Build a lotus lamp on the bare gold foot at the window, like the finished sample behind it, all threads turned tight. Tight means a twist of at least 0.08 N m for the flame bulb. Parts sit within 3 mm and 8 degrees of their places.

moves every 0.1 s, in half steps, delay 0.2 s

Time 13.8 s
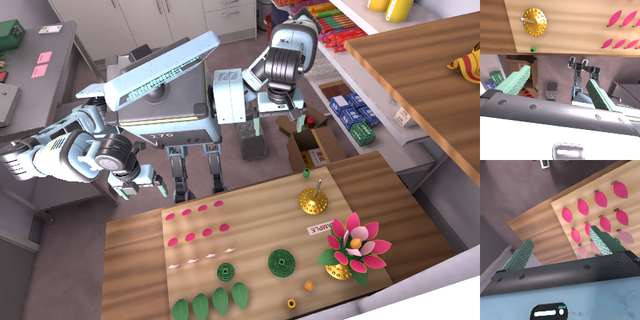C554 R418667342500600500600500506110e344628353 L520635376500600499400500493110e542599448

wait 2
B500502502
B500504505
B500505508
B500506509
B500508510
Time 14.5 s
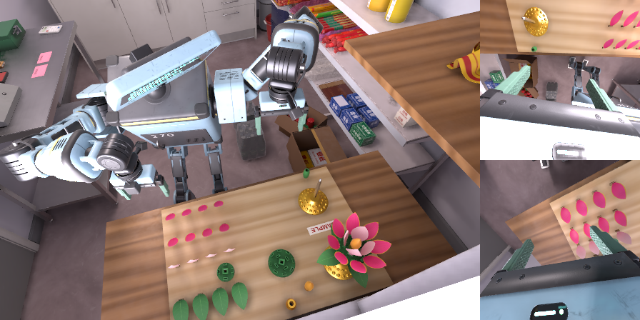C554 R421667342500600500600500507110e346628352 L523635377500600499400500492110e544599449

B500509512
B500509513
B500510514
B500510514
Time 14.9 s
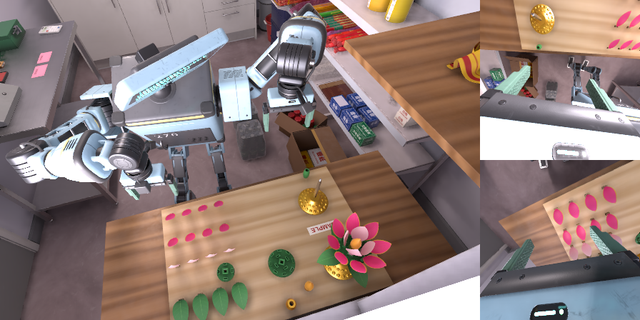C554 R429667342500600500599500511110e354628349 L529635381500600499401500488110e548599454

B500510514
B500509513
B500509513
B500508511
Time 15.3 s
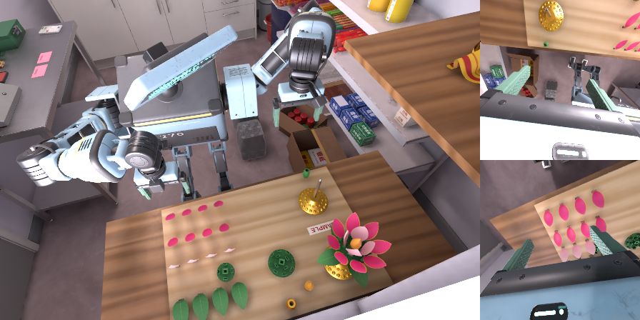C554 R437667343500600500599500515110e362628347 L536635386500600499401500484110e552599460

B500506509
B501505507
B501504505
B500502503
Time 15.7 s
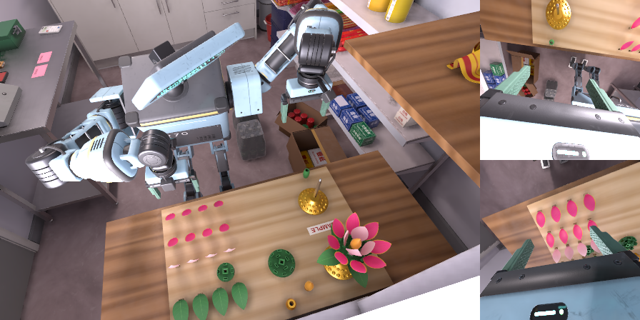C554 R444667344500600500598500518110e368628345 L541635390500600499402500481110e554599464

hold
B500500501
B500502502
B500503504
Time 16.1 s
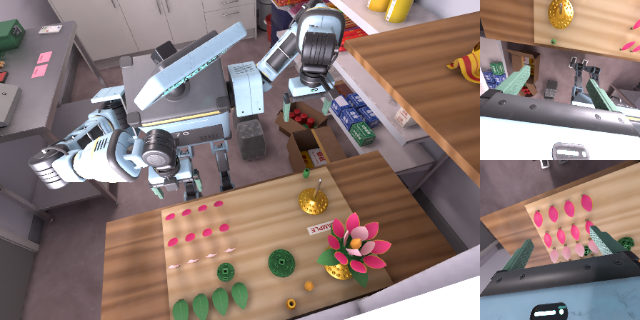C554 R445667344500600500598500518110e370628345 L542635391500600499402500481110e555599465

B500504505
B500504506
B500505507
B500505507
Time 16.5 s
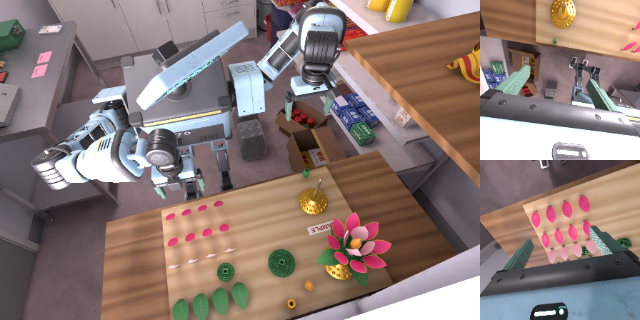C554 R448667344500600500598500520110e373628344 L544635393500600499402500479110e556599467

B500505506
B500504506
B500504506
B500503505
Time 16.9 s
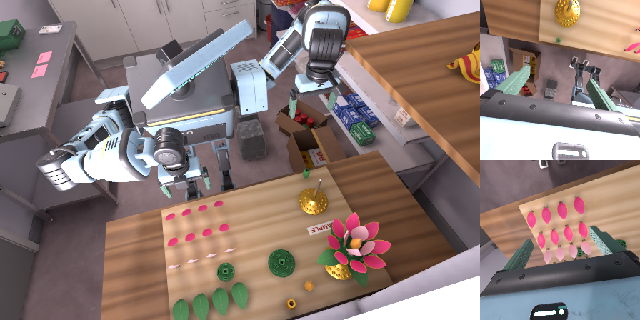C554 R452667345500600500598500522110e377628344 L548635395500600499403500477110e558599470

B500503504
hold
hold
hold
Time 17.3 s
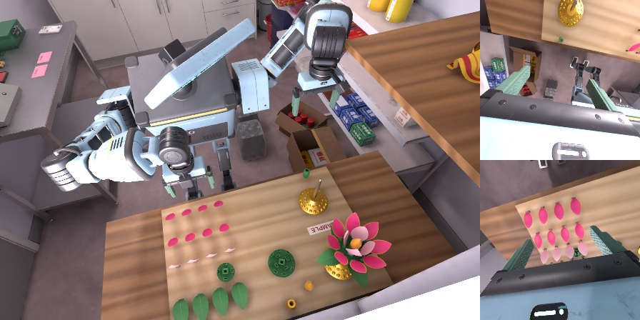C554 R455667345500600500597500523110e380628343 L549635397500600499403500476110e559599471

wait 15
L493500516
L483500537
L474500557
L465500572
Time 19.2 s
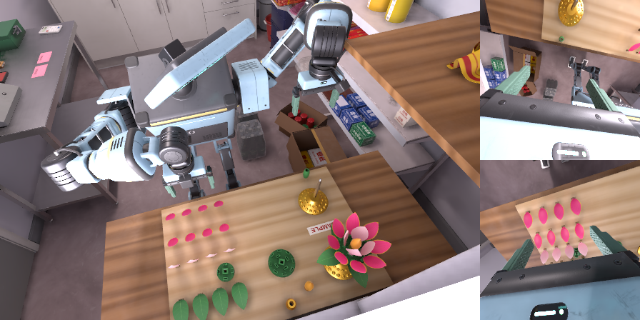C554 R455667345500600500597500523110e379628343 L548635399500600499403500476110e559600475

L462500574
L465500572
L474498557
L482498538
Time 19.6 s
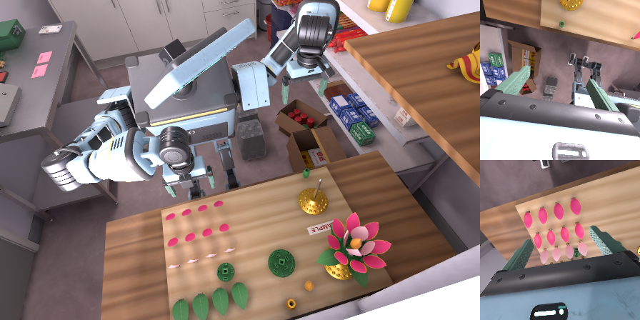C554 R455667345500600500597500523110e379628343 L541636415500600499403500476110e558607487

L489500522
hold
hold
hold
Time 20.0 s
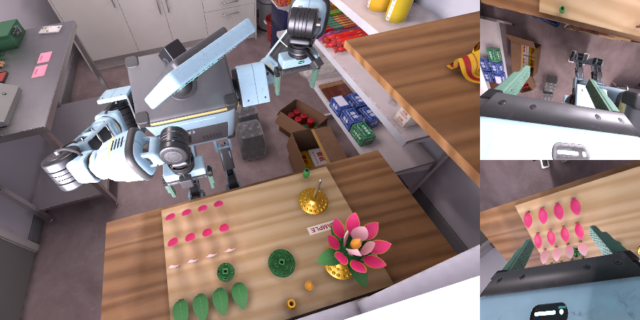C554 R455667345500600500597500523110e379628343 L537635422500600499403500476110e558609491

hold
hold
B500503504
B500508511
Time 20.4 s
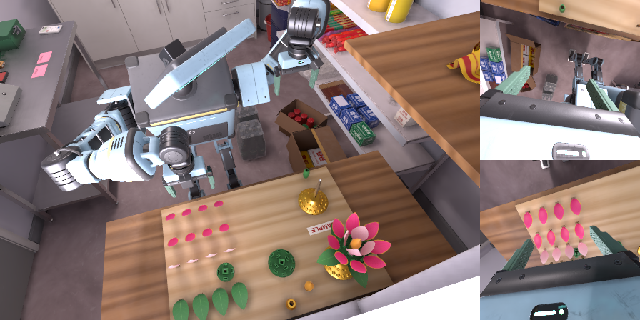C554 R455667345500600500597500523110e379628343 L537635422500600499403500476110e558609491

B500513519
B500519526
B500524533
B500527539
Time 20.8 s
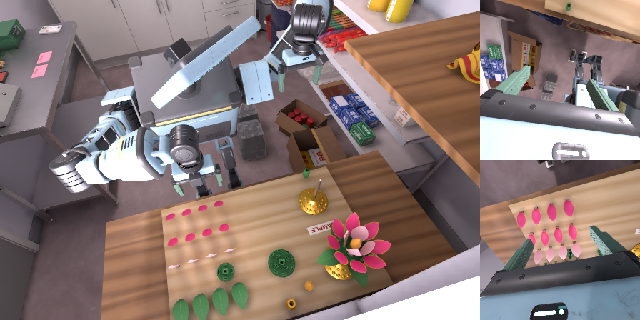C554 R465667348500600500596500528110e391628342 L544635429500600500404500471110e561609499

L501500502 B500531544
B500533547
B500534548
B500535550
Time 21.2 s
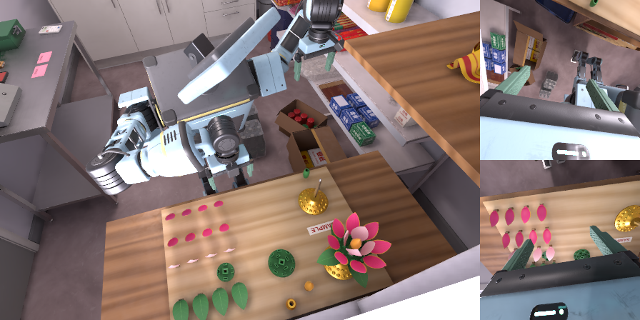C554 R492667356500600500591500540110e418628340 L559635446500600500409500459110e566609518

B500535550
B500534549
B499532546
B499530542
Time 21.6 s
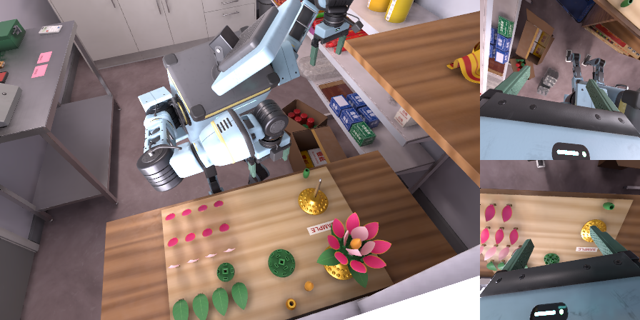C554 R521667369500600500584500554110e451628342 L574635469500600499416500445110e570609541

B500526536
B501521530
B500516524
B500512517
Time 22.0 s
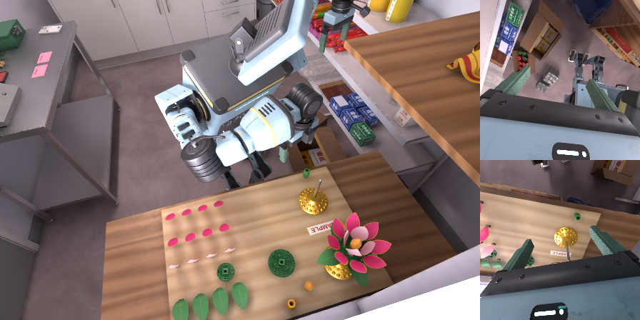C554 R541667383500600500577500563110e475628348 L582635488500600499423500436110e570609559

B500506509
hold
hold
hold
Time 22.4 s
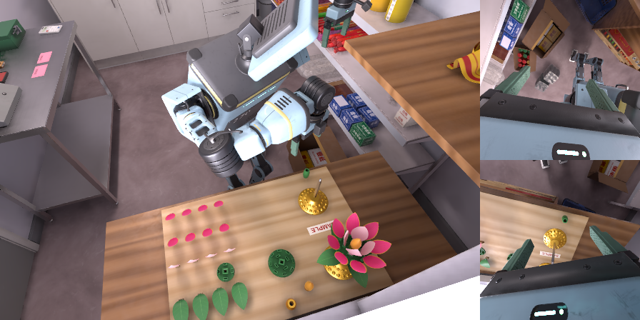C554 R547667387500600500575500566110e481628350 L584635494500600499425500433110e570609564

hold
hold
hold
hold
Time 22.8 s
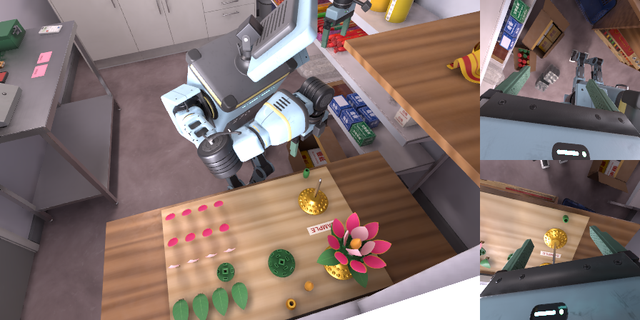C554 R546667387500600500575500566110e481628350 L584635493500600500425500434110e570609564

R495498478503518503500
R491500453505538503500
R484510423511562504500
R481520403515580506500
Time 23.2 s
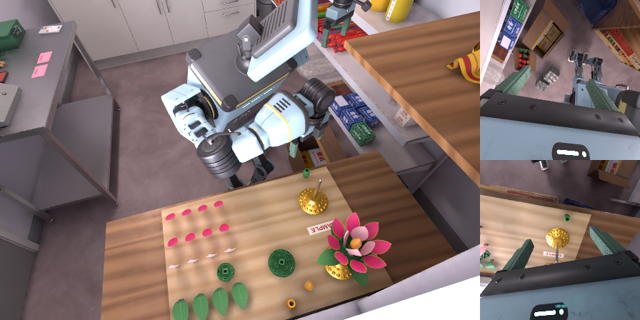C554 R545667382499600502584500554110e478629348 L584635493500600500425500434110e570609564

R479528391517590505500e436524469
R481532387517594502460e433526472
R482532386516594497460e433530474
R483536383516594495460e434528479
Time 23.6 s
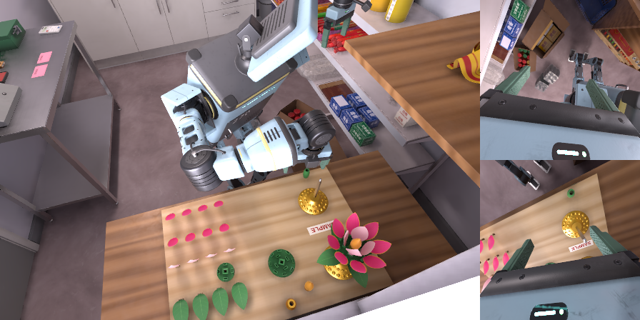C554 R541672359502599515600500491108e465634342 L584635493500600500425500434110e570609564

R484536384515594490460
R486538380514596489462
R487536379510594487500
R487538379509594485500
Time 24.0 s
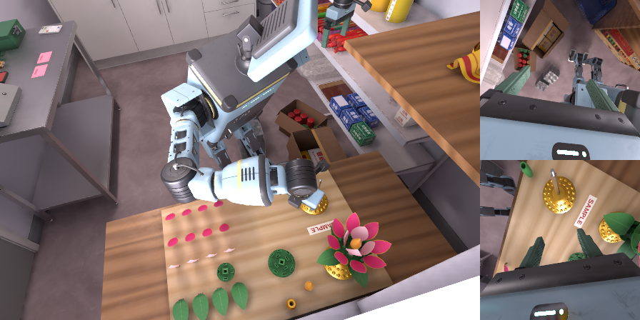C554 R537681333521596519568500427050e452641338 L584635493500600500425500434110e570609564

R485540376506594482500
R484540374503594482500e458520498
R484540374499594483500e473514499
R484542374496592483500e486512498
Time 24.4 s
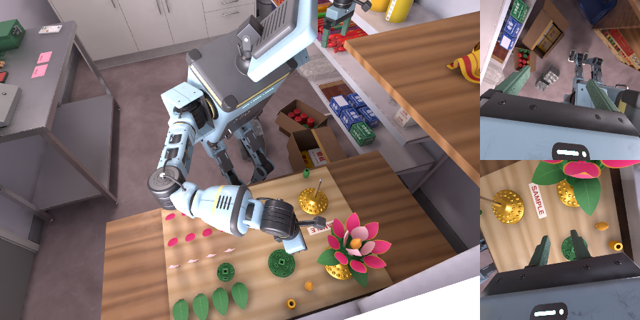C554 R533689305541591502503501400041e442647336 L584635493500600500425500434110e570609564

R483546380493588485500
R483542393492578486500
R487536423492558491500
R492526452493536495500
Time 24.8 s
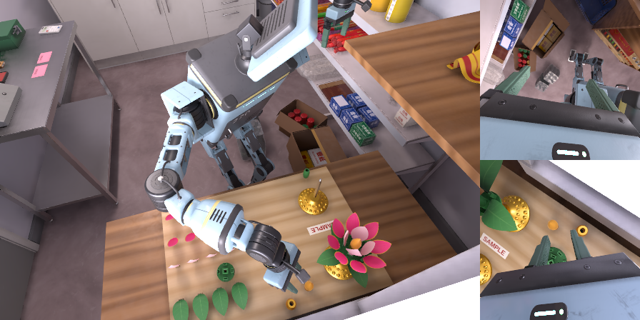C554 R529699279542586470441501419041e441650336 L584635493500600500425500434110e570609564

R498514478496518498500
R501506494
hold
hold
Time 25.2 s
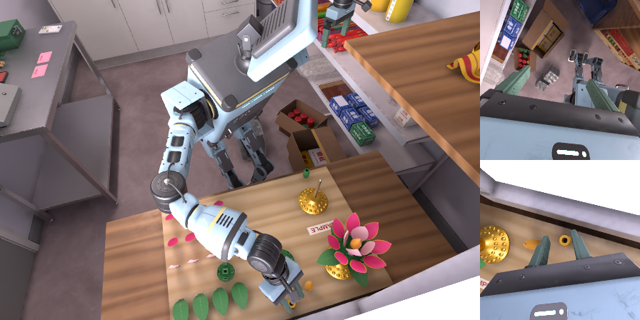C554 R528703273538584461428500431041e443651336 L584635493500600500425500434110e570609564

hold
R497514497
R493528495
R492536496
R495538497
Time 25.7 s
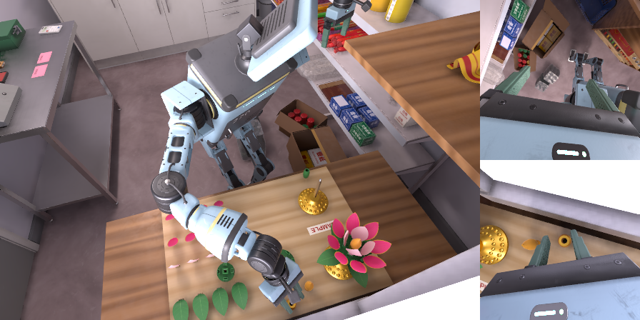C554 R527706272538584461428500431041e443653336 L584635493500600500425500434110e570609564

R499536498499500498500
R500528500
R498516501
hold
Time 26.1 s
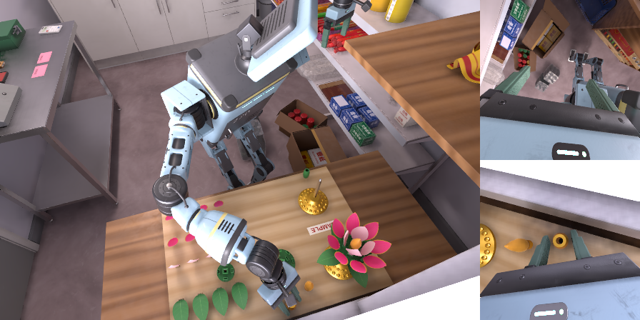C554 R526713272538584461428500431041e442656336 L584635493500600500425500434110e570609564

R500500500
hold
R502500499500500500484
hold
R500500500
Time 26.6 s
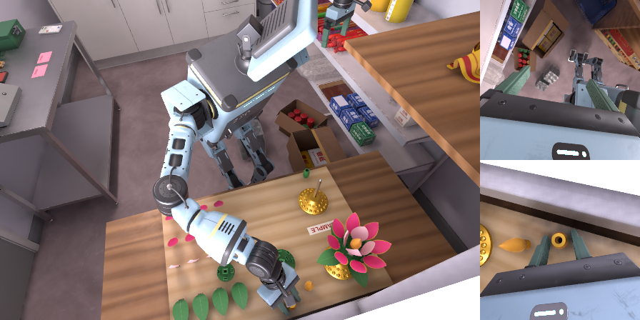C554 R526714272538584460428500431034e442656336 L584635493500600500425500434110e570609564

hold
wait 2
R501484504
R503466513500496500500
R509454537500488500500
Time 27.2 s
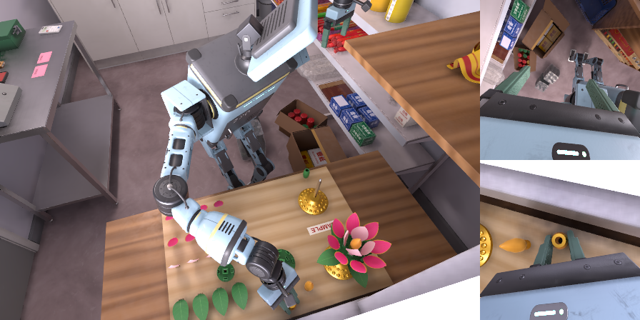C554 R526714272538584461428500431029e442656336 L584635493500600500425500434110e570609564

R517448566500480500500e476472502
R523442586500474500500e473464504
R526440602501470502500e474468506
R528438608501468502500
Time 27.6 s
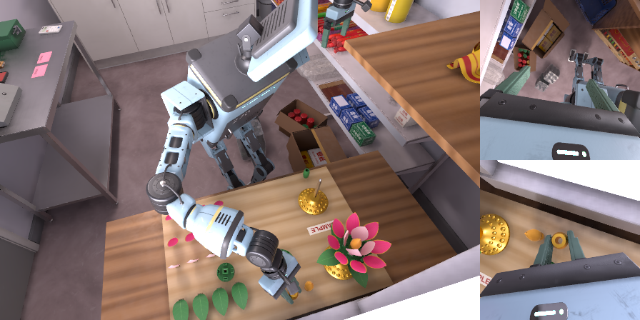C554 R529703282542583464436500423029e437650336 L584635493500600500425500434110e570609564

R529442610501468502500
R528444611500468500500
R528446611500468500500
R528448611503468500500
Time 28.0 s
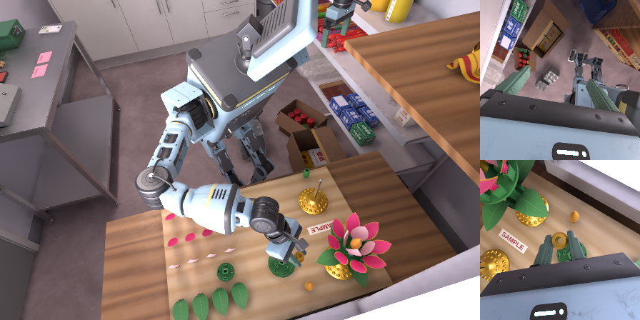C554 R535690306549584475456500410029e434645337 L584635493500600500425500434110e570609564

R529448615503466500500e515474503
R529448615500466500500e521470504
R528452614500468500500e527470504
R525456608500468500500
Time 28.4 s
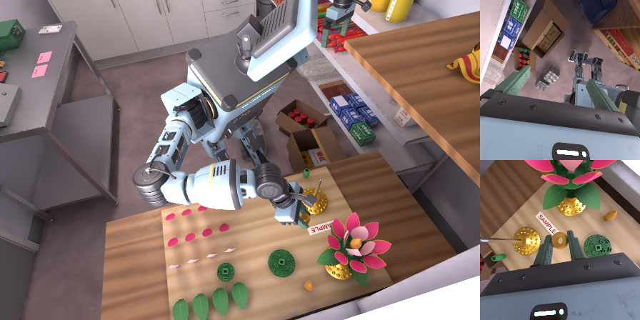C554 R542678331553584488479500402029e437639338 L584635493500600500425500434110e570609564

R523464599501470502500
R518480573501478502500
R512494547502486499500
R506500523
